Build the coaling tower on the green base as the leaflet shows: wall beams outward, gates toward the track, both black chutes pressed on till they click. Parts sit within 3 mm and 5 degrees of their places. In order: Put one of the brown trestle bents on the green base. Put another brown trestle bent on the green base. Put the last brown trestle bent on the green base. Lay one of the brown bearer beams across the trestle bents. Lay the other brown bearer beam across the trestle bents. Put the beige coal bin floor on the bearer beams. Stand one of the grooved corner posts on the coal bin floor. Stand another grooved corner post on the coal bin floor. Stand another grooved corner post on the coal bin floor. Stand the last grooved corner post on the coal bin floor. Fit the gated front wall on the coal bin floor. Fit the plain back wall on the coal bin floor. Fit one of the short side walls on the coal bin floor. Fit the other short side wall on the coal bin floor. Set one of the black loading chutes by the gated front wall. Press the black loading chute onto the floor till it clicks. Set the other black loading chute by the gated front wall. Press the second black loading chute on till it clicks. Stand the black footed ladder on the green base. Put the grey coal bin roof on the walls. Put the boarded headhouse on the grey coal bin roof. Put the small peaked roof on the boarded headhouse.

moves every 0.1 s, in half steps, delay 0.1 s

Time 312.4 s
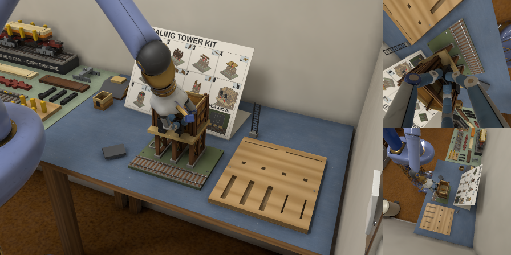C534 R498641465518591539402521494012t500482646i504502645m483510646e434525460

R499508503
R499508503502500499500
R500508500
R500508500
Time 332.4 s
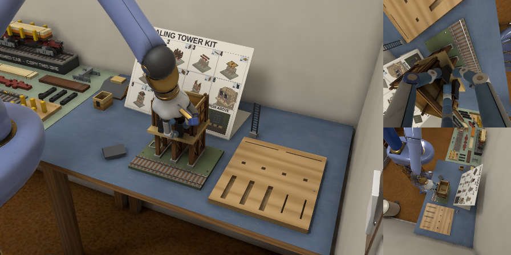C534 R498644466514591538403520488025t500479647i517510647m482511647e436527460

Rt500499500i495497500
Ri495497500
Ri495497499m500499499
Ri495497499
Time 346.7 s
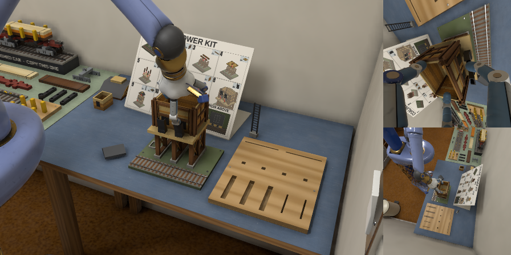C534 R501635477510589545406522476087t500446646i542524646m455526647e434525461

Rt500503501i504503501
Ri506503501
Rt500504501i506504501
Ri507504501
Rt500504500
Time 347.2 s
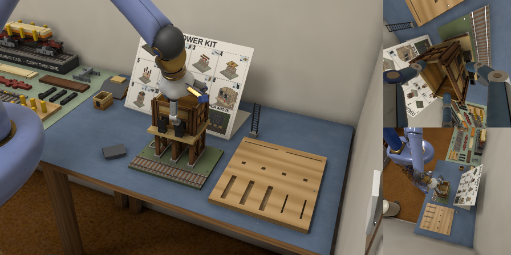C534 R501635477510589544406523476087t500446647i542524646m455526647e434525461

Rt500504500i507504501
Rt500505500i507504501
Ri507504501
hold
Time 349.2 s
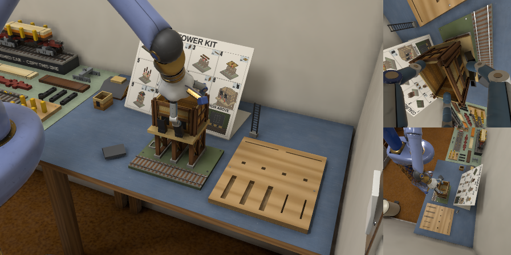C534 R501635477512588546406525477089t500445646i544525646m455526647e434525460

Ri506505500
Rt500510501
Rt500510501
Rt500510501i507505500
Rt500511501
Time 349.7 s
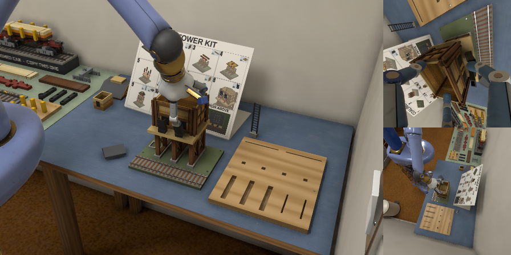C534 R501635477512588547406526477088t500446646i544526646m455526647e434525460

hold
R498522505i507504501
R497516504
R496508502496498509500t500510501
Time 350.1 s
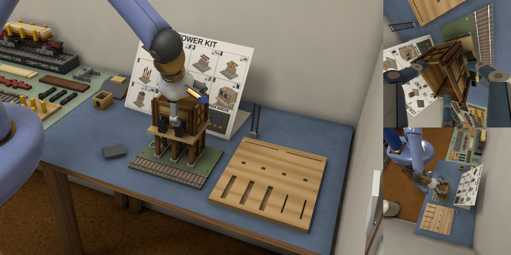C534 R501635477512588547406526477088t500448647i545526647m455526647e434525460

R498500501495500507500i506504500
R499492498494500505500
R499480498t500505500i503502499
R499470498t500502499
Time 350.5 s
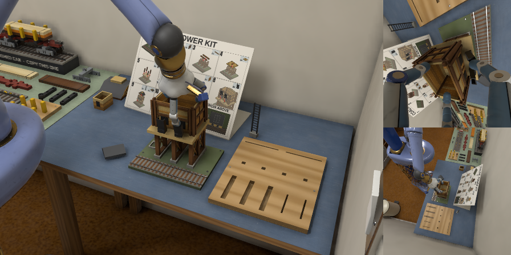C534 R501633477511589544406524476086t500455648i549529647m455526647e433525461

R500472500t500495499i497498499
R500480500t500493499i495497500
R500488500t500493500
hold
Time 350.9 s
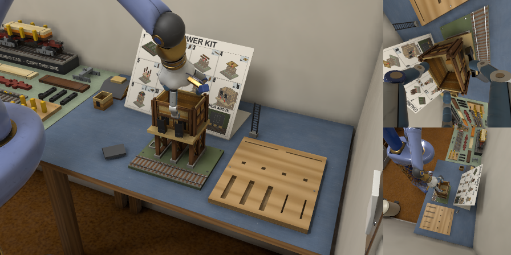C534 R501628477510589544406523476087t500451647i547527646m455526647e430523460

Rt500498500
hold
hold
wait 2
R496496497500494496500t500506500i495497500m505497500
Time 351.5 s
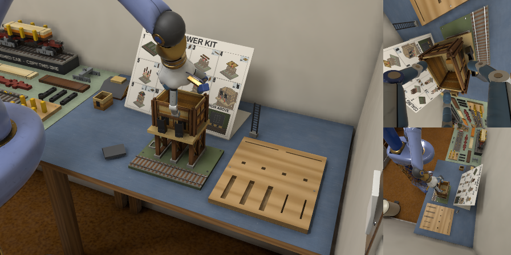C534 R501628477510589544406522475088t500448647i546527647m455526647e430522460

R492492497498484492500t500511500i491494500m510495500
R488490495497470486500t500512500i490494500m510494500
R488490495496458479500t500512500i490494500m510494500
R489490492493450474500t500512500i489494500m510494500
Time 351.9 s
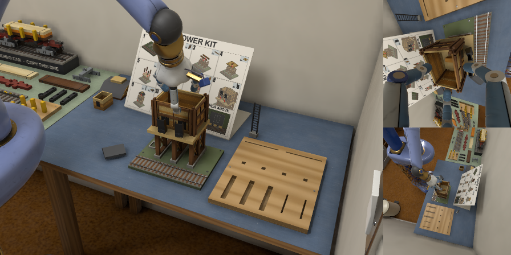C534 R499626476510589544413530460068t500459647i537521647m464521647e428521459

R489492492492446472500t500512500i489494500m511494500
R490492494492444472500t500506500i489494500m510494500
R492494493492444472500t500506500i495497500m505497500
R492494493492444472500t500501500
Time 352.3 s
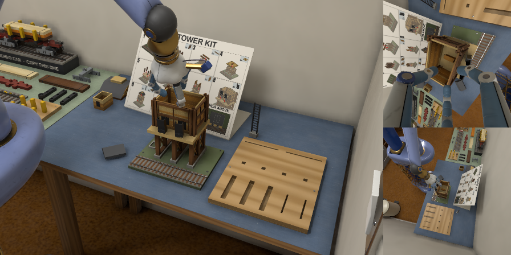C534 R496624475511590543445541427042t500471647i525515647m475514647e426518456

R492496493492444472500t500506499i495497498m505497498
R494498492492444472500t500501500i498499500m501499500
R495498491492444472500
R496498493492444472500
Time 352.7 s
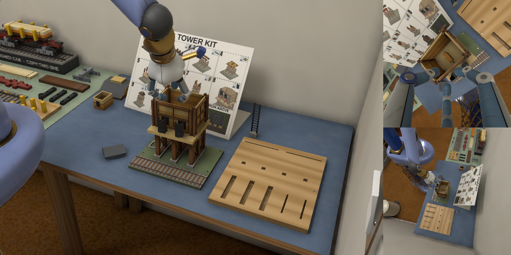C534 R495623473511590542490543410034t500475646i522513646m478512646e424516453

R496500493492444472500
R495500491492444472500
R495500491493444474500
R498502492492444475500
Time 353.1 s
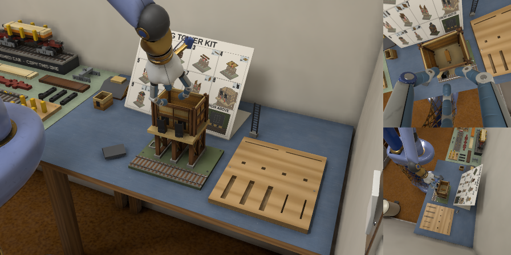C534 R494623471512590542537535414036t500474647i523513647m477513647e423515450

R498502492491442473500
R498502492492442472500
R498504492492444472500
R500506491491444473500
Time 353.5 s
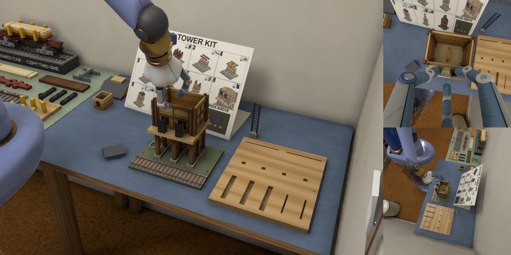C534 R493624469513590541576518437036t500474647i522513647m477513647e423515447

R500506491491444473500
R499506494492444475500
R500506491492444475500
R503508492491444473500
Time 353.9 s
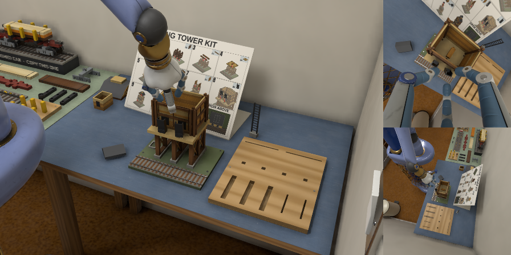C534 R493625468513591540597497475036t500474647i522513647m477513647e423515445

R503508492491442473500
R502510490492442475500
R502510490492444475500
R504512491491444473500
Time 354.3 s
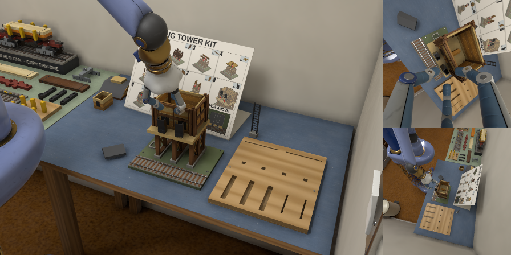C534 R494627466513591539596478519036t500474647i522513647m477513647e425515442

R504512491491444473500
R504514491490442476500
R507514492490442476500
R507516492492444475500
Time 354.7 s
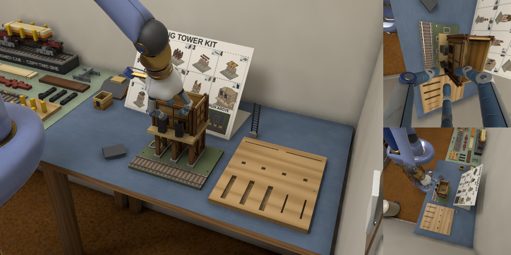C534 R495630464514591538572464559036t500474647i522513647m477513647e427516440

R506516490492448475500
R505514493493458481500
R504512498495470487500
R504510498497482490500
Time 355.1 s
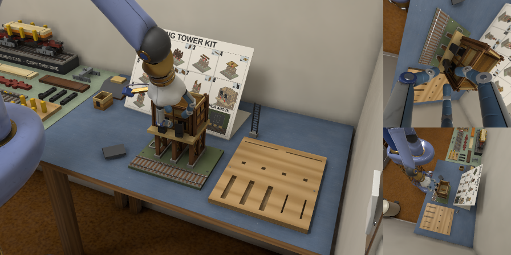C534 R496634462514591538541460582036t500474647i522513647m477513647e429518437

R502508499497490495500
hold
hold
R500500500500500500500
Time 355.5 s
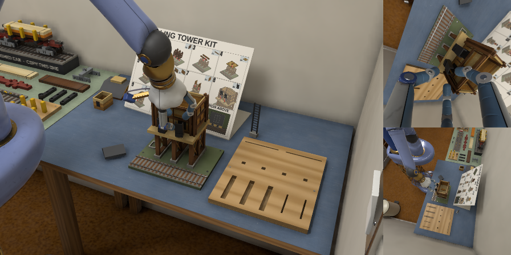C534 R497635462515591538533459585036t500474647i522513647m477513647e431519436

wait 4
R501512506
R502526512
R506534515
R506532515
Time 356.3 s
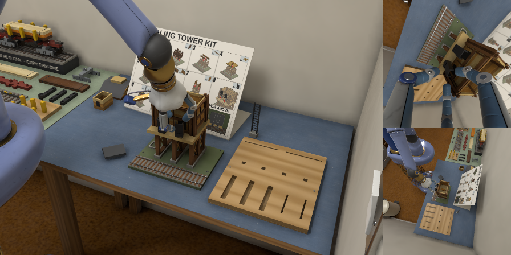C534 R497638463515591538533460585036t500474647i522513647m477513647e433520436

R503526510
R501516506
R502508504
hold
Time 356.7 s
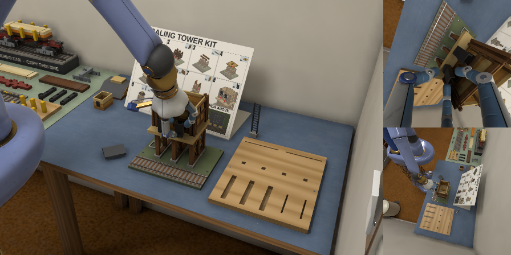C534 R498644466515591538533460585036t500474647i522513647m477513647e437523436

hold
Rt500503500i497498500m503499500
Rt500505500i495497500m505498500
Rt500505500
Rt500505500i495497500m505497500
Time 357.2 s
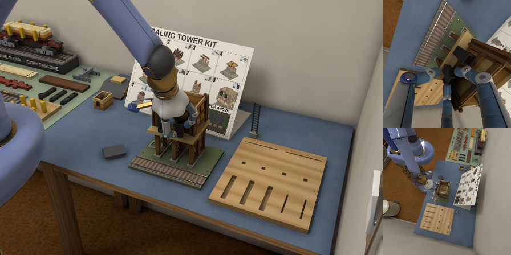C534 R498644466515591538533459585031t500476647i520512647m479512647e437524436

Rt500505500i495497500m505497500
Rt500505500i499500500m501500500
Rt500505500
Rt500505500
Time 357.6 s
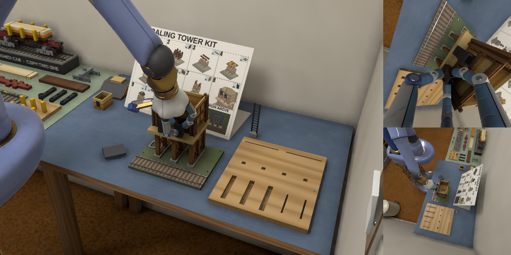C534 R498644466515591538533459585022t500483647i518510648m482510648e437523436

Rt500505500i499500499
Rt500505500
Rt500505500
Rt500505500
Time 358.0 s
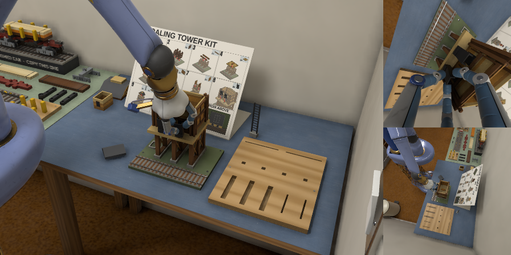C534 R498644466515591538533459585020t500489647i518510647m481511647e437524436

Rt500505500
Rt500502498i496498498m505497498
Rt500504497i492495496m509495496
Rt500504496i490494495m510494495
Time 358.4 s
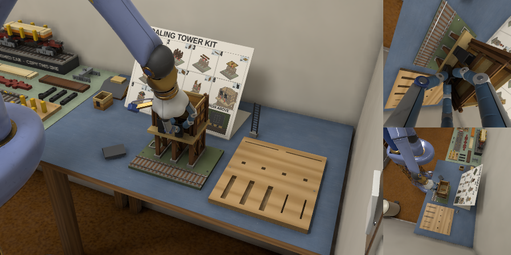C534 R498644466515591538533459585016t500494647i518510647m482511647e437524436

Ri491495496m509496496
Rt500504498i492496497
Ri492497497
hold
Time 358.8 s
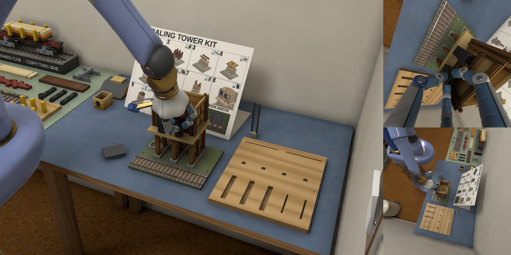C534 R498644466515591538533459585013t500494645i517509646m483508646e437524436

hold
hold
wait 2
R500498500500502500500
R500498500500504500500
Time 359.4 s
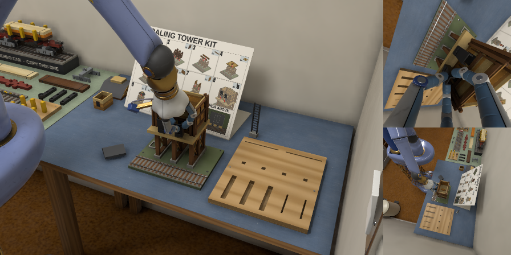C534 R498644466515591538533459585013t500494645i517509646m483508646e437524436

R498500501501504502500
R498500501499504503500
R500500500498504501500
R500500500498506501500
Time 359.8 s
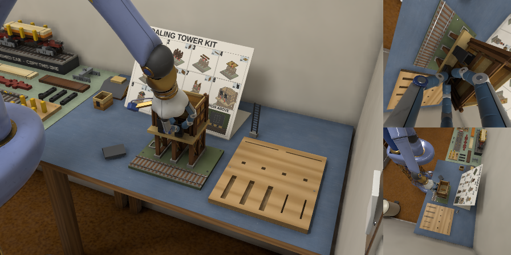C534 R498644466515592537536460584013t500494645i517509646m483508646e437523437

R498500501
R498500501498504501500
R500500500498506501500t500503498i492496496m509498496
R500500500500506500500
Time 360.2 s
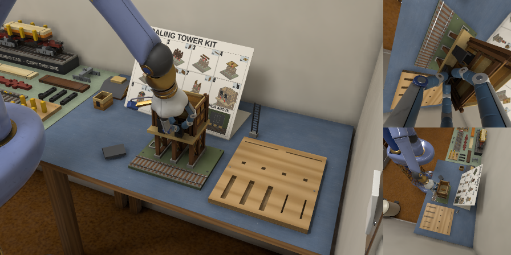C534 R498644466516592536539461583013t500494645i517509646m483508646e437523438

R498500501500504500500
R498498501498504501500
R499498503498504501500m508498497
R500500500500504500500
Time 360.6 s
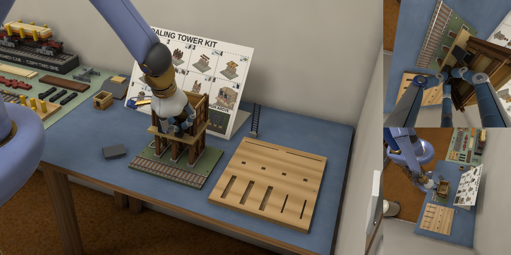C534 R498644466517592535543462582013t500494645i517508646m483509646e436523439

R500500500500506500500
R500500500498506501500
Rm508497497
hold
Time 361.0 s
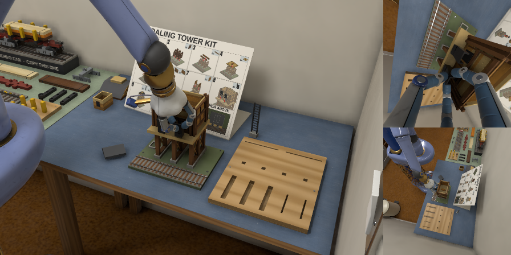C534 R498644466518593533546462580013t500494645i517508646m483509646e436522439

Rt500503499
hold
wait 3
Rt500502499i496498498m504499498
Rt500500499i499500500m501500500
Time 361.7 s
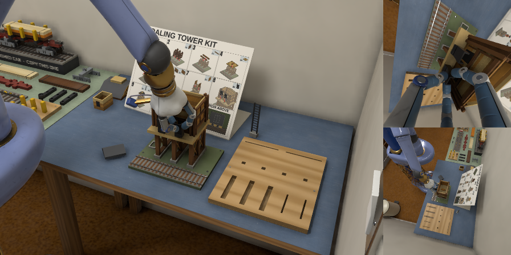C534 R498644466518593533546463580013t500494646i517508646m483509646e436522440

Rt500499500i501500500m499500500
Rt500498500i501501500m499501500
Rt500497500i502501500m498501500
Rt500497500i502502500m498502500
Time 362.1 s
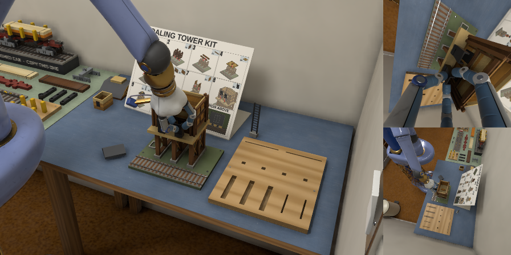C534 R498644466518593533546463580016t500492646i518509646m482509646e436522440

Rt500487501i507505500m493505500
Rt500487501i505504500m495504500
Rt500489500i503503500m497502500
Rt500495500i499500500m501500500
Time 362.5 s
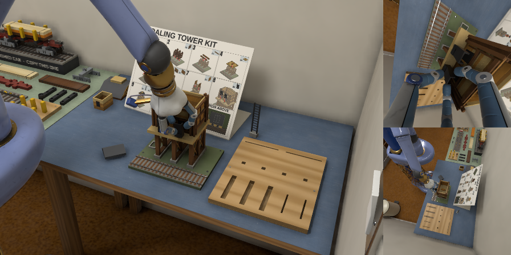C534 R498644466518593533546463580032t500482646i523512646m477513646e436522440

R498492496i497499500m503499500
R496478493
R489456488t500492500i504503500m496503500
R482434482t500486500i510506500m490506500
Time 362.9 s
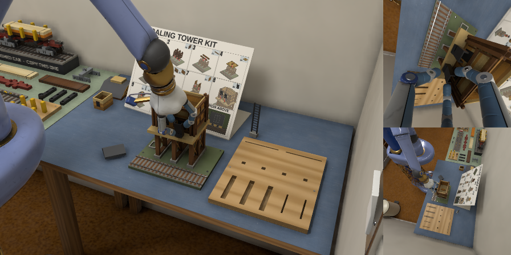C534 R497642465518593533546463580033t500477646i522512646m478513646e434521440

R478416496502492499500t500482500i515509500m485508500
R476406528506478499500t500482500i516510500m484509500
R488402547508468498500t500484500i515509500m485509500
R508396550510462497500
